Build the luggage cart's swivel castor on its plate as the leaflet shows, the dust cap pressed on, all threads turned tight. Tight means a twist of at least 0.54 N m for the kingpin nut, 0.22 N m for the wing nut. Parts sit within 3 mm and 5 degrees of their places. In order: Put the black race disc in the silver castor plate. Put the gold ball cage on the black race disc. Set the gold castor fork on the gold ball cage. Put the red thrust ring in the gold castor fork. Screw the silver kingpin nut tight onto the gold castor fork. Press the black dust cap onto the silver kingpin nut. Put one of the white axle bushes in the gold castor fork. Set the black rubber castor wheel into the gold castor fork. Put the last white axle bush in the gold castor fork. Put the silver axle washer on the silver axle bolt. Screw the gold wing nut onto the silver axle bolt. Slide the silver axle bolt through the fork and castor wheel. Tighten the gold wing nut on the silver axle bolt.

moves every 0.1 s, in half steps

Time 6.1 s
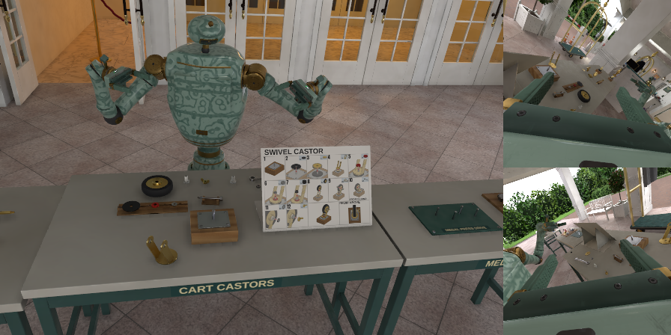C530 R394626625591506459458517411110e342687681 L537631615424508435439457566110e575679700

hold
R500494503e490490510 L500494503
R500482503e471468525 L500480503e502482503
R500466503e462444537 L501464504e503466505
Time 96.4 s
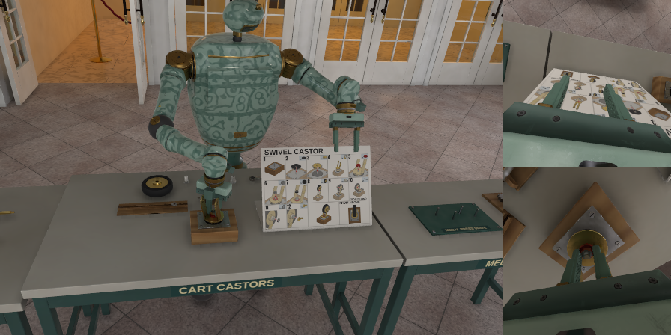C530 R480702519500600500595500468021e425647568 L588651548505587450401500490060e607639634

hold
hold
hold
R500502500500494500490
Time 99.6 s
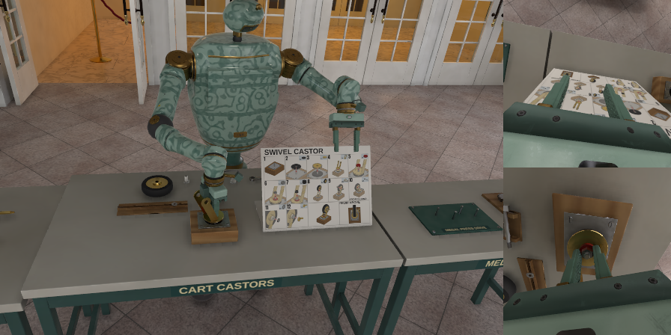C530 R480702519500600500557500418021e425647568 L589651548505587450401500490060e607639634

R502502499502418499500
R502502499502418499500
R502502499502424499500
R502502499502452499500
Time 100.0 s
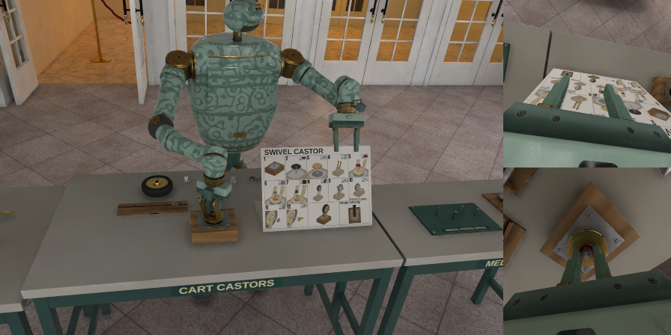C530 R480702519500600500593500464021e425647568 L588651548505587450401500490060e607639634

hold
hold
hold
R502502499500494500490
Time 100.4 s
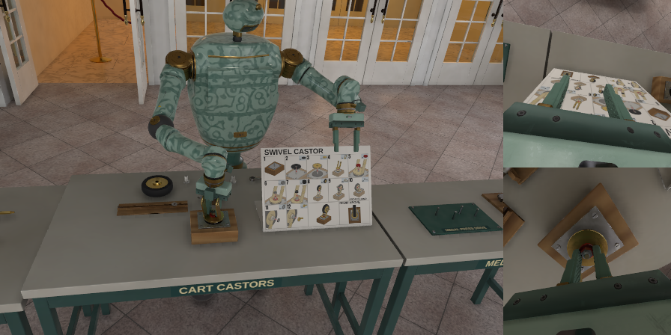C530 R480702519501600501596499471021e425647568 L588651548505587450401500490060e607639634

R502502499500492500490
R500502500501514502483
R500502500500540503500
R500502500498554501500
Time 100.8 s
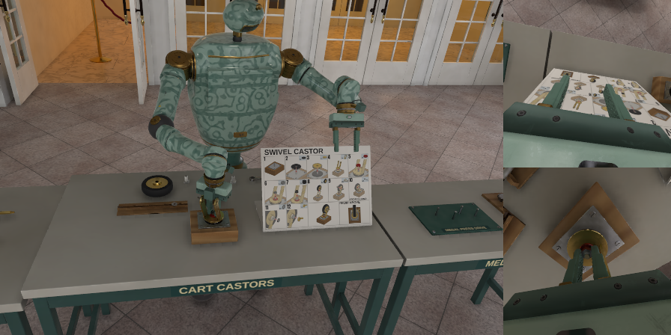C530 R480702519500600501592500461016e425647568 L589651548505587450401500490060e607639634

R500502500498556501500
R501502502498556501500
R501502502498558501500
R501502502500558500500
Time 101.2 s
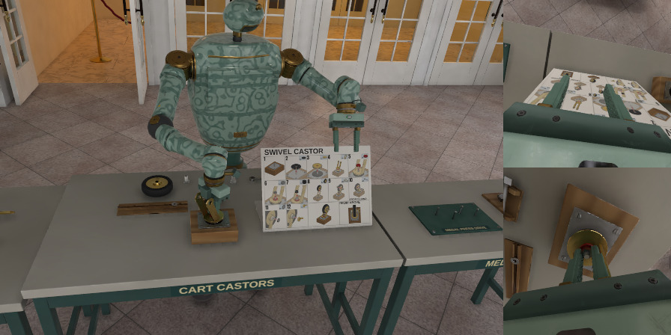C530 R480702519500600500572500431016e425647568 L589651548505587450401500490060e607639634

R501502502500556500500
R501502502498556501500
R501502502498552501500
R501502502500532500500
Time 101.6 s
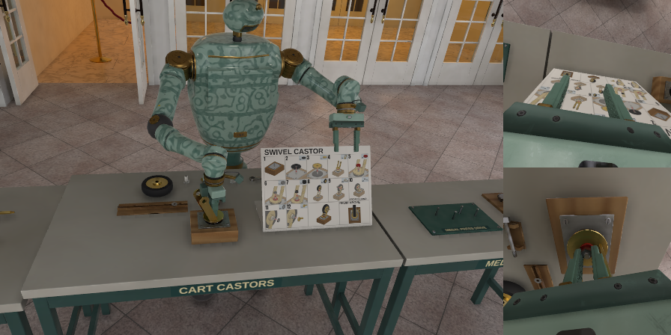C530 R480702519500600500534500406016e425646567 L588651548505587450401500490060e607639634

R501502502500512500500
R501502502500504500500
hold
R500500500500500500500
hold
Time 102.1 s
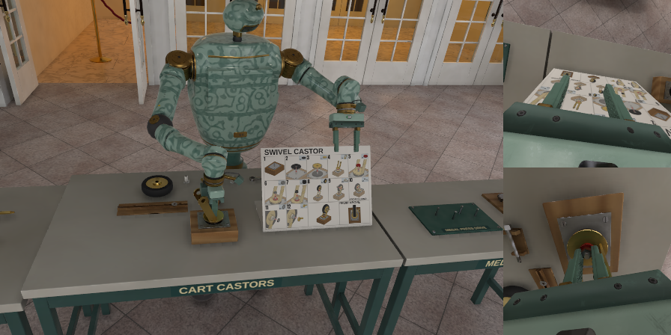C530 R480702519500600500529500404016e425646567 L589651548505587450401500490060e607639634

hold
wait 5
R500500500500498500510
R500500500500494500506
R500502500500486500500
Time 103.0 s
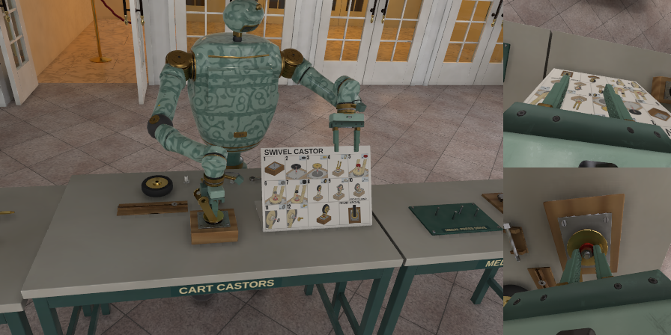C530 R480702519500600500533500406021e425646567 L589651548505587450401500490060e607639634

R501502502502458499500
R500502500502432499500
R502502499502420499500
R502502499502418499500
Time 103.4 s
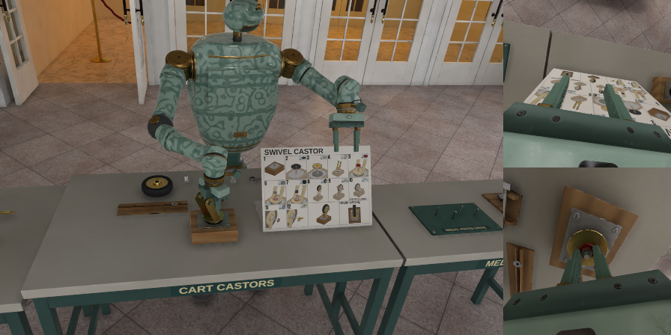C530 R480702519500600500569500427021e425647568 L589651548505587450401500490060e607639634

R502502499502418499500
R502502499502424499500
R502502499502452499500
hold
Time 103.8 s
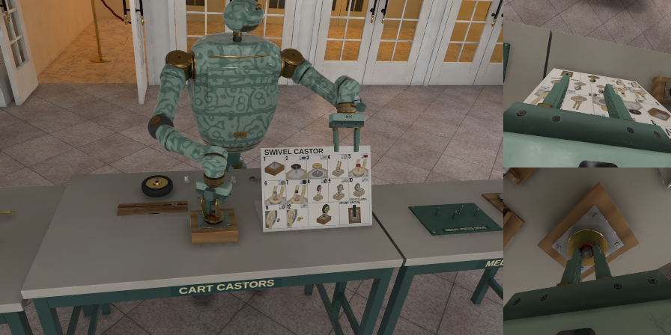C530 R480702519501600500596500471021e425647568 L588651548505587450401500490060e607639634

hold
hold
R500500500
R500496500500500500490
R500496500500500500490
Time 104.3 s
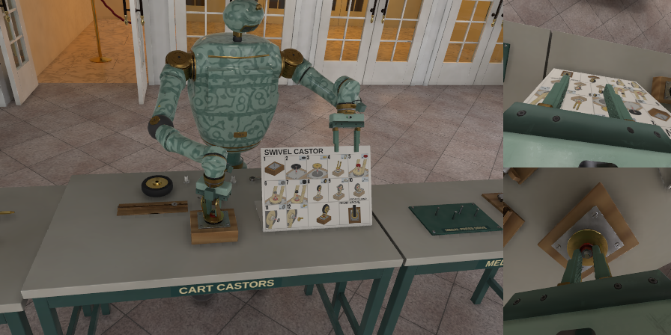C530 R480702519501600500596500471016e425647568 L589651548505587450401500490060e607639634

R500496500500500500490
R500496500500500500492
R500496500500504500492
R500496500498522501492
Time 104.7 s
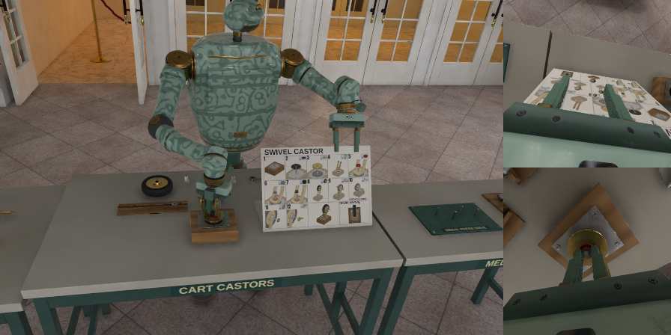C530 R480702519500600500595500468016e425647568 L589651548505587450401500490060e607639634

R500496500498540501500
R500498500500548500500
R500498500500550500500
R500498500500550503500
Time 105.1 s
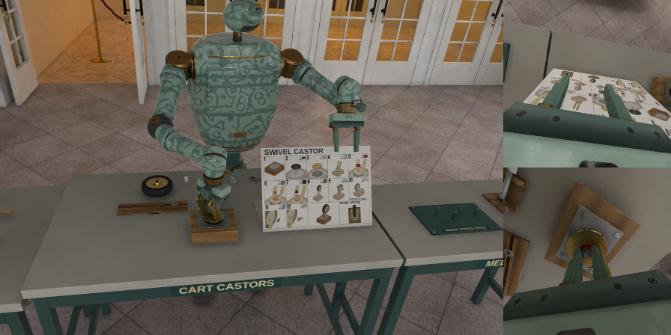C530 R480702519501600500580500440016e425647567 L589651548505587450401500490060e607639634

R500498500500550503500
R500498500498550501500
R500498500498550501500
R500498500498550501500
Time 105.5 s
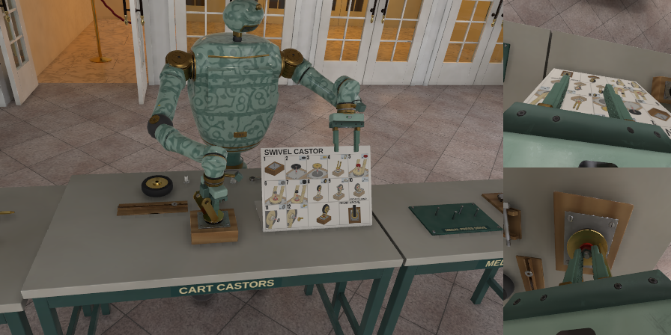C530 R480702519500600500553500415016e425646567 L589651548505587450401500490060e607639634

R500498500498548501500
R500498500500530500500
hold
hold
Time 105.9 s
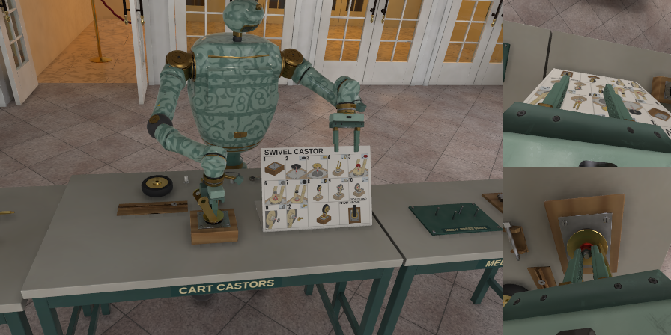C530 R480702519500600500532500405016e424646567 L589651548505587450401500490060e607639634

R500498500500496500510
R500498500500484500506
R500498500500450500500
R501498502502418499500
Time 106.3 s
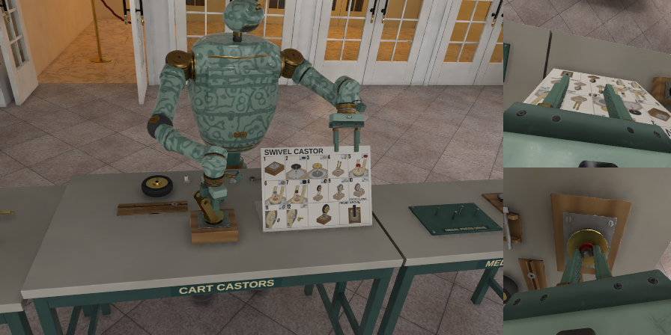C530 R480702519500600500556500417021e425646567 L589651548505587450401500490060e607639634

R501498502502402499500
R500498500502398499500
R500498500503398498500
R501498502503400498500
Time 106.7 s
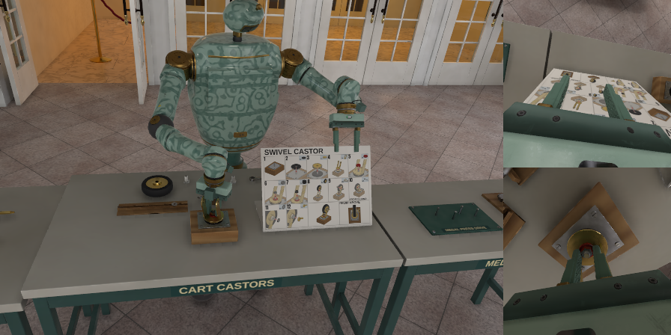C530 R480702519500600501595500470021e425646567 L589651548505587450401500490060e607639634

R501498502500400497500
R501498502500400497500
R501498502502400499500
R501498502502398499500
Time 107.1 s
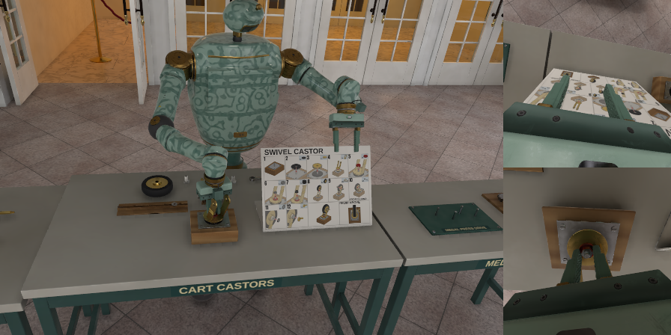C530 R480702519500600500590500544021e426647568 L589651548505587450401500490060e607639634

R501498502502398499500
R500498503502400499500
R500498503503400498500
R501498502503400498500
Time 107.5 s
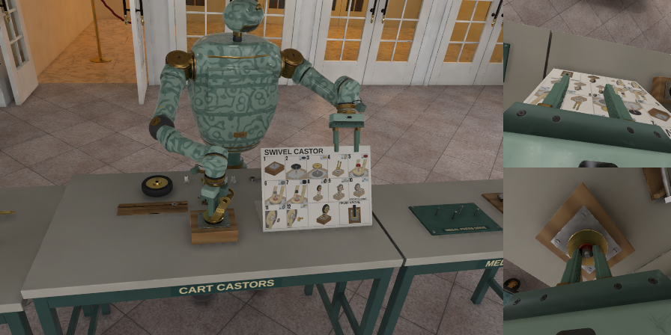C530 R480702519500600501525499597021e426648568 L589651548505587450401500490060e607639634

R501498502500400497500
R500498503500406497500
R500498503502442499500
R500498503500480500500
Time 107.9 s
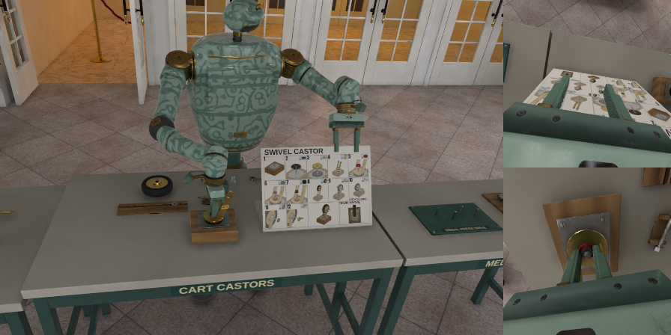C530 R480702519500600500471500596021e426648568 L589651548505587450401500490060e607639634

hold
hold
R498498501502498499490
R498498501502496499490
